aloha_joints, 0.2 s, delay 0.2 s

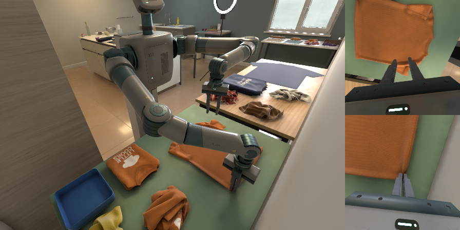R joints 74 17 -90 54 80 -77 -52, 756 -158 19, 0 -1 -100, 100 -1 0, 5. L joints 92 27 -96 122 88 -84 26, 479 69 191, 1 -1 -100, -93 -36 0, 40. Torso joints 718. Base. Camera 852 -615 699, -59 57 -57, 72 70 -4
[1.605, 0.476, -1.674, 2.127, 1.540, -1.475, 0.447, 0.32, 1.299, 0.295, -1.575, 0.938, 1.401, -1.352, -0.902, 0.04, 0.718, 0.000, 0.000, 0.000]

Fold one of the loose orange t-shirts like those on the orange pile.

[1.583, 0.330, -1.669, 2.080, 1.527, -1.482, 0.796, 0.32, 1.299, 0.295, -1.575, 0.938, 1.401, -1.352, -0.902, 0.05, 0.718, 0.000, 0.000, 0.001]
